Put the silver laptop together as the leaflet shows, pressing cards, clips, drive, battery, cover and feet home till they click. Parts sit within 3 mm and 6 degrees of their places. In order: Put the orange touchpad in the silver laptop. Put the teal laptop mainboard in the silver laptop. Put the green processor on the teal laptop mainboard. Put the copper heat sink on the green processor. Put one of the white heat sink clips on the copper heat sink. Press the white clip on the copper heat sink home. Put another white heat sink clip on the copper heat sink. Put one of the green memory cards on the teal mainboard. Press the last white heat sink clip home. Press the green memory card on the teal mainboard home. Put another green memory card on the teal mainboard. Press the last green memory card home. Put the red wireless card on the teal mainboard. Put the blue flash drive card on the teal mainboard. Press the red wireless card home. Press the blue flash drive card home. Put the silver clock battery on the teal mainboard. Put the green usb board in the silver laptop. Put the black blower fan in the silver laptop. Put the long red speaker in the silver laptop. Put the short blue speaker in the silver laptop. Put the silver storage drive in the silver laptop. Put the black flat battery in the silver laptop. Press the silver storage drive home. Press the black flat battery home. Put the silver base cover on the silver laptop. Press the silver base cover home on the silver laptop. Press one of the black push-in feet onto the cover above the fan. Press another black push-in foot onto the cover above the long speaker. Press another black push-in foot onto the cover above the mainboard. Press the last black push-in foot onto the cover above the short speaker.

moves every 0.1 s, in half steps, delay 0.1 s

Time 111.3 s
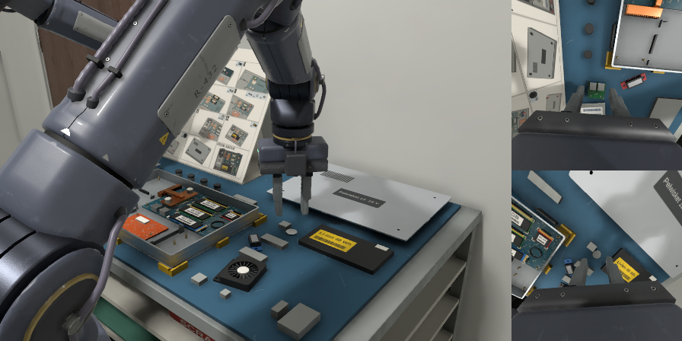C523 R517599430500600500600500506034e499497366 L442598503500600500434500425046e392502455

hold
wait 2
R497500497
hold
hold
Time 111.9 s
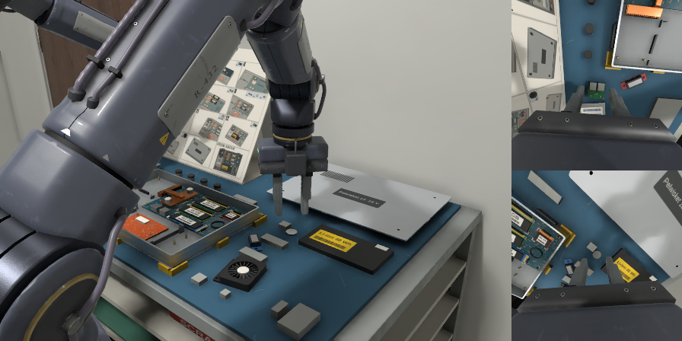C523 R516599430500600499600500506034e499497366 L442598503500600500434500425046e392502456

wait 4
R499508497
R499520497
R501528498
R501530498
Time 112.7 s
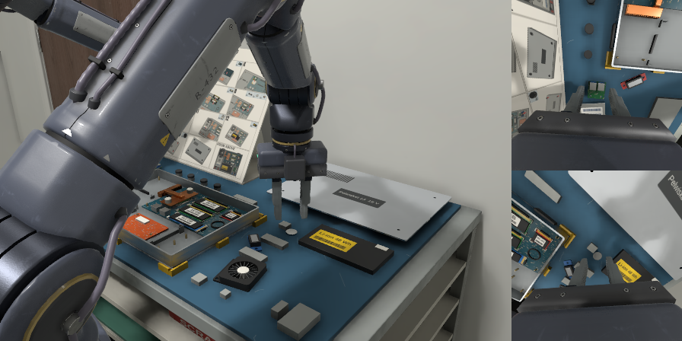C523 R516602430500600499600500506034e500497367 L442598503500600500434500425046e392502456

R501530498
R499526497
R499518497
R499510497
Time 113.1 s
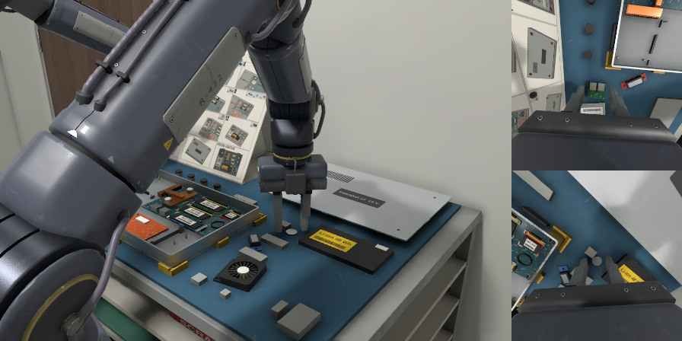C523 R517608430500600499600500506034e501500369 L442598503500600500434500425046e392502456

hold
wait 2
R501498498501500498482
hold
hold
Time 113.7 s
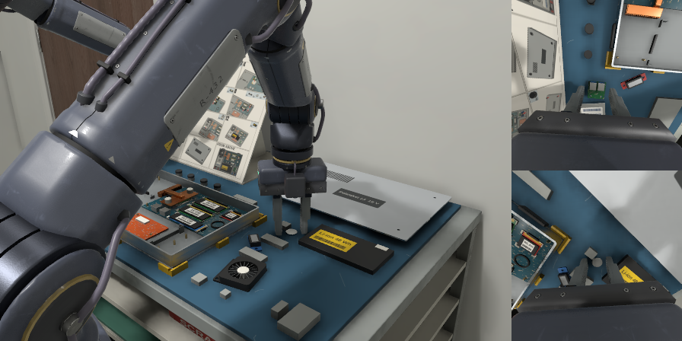C523 R517608430500600499600500506034e501501370 L442598503500600500434500425046e392502456

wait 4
R499500497500500500496
hold
hold
hold
